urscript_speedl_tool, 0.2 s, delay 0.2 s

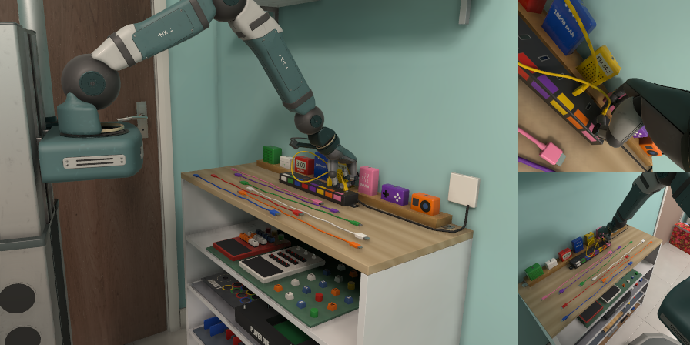R 243 340 1187, 14 98 -12, 82 -5 57, 2, tips 18 34 107, 18 58 108, 7 44 66. Base. Camera 376, 0 24 97, 100 -1 0

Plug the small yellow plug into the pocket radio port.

speedl(in_tool([-0.019, -0.003, -0.003, 0.03, -0.06, 0.02]), a=5)
rq_move(255)
set_thumb([0.000, 0.000, 0.000])
set_index([0.000, 0.000, 0.000])
set_middle([0.000, 0.000, 0.000])
set_base([0.000, 0.000, 0.00])
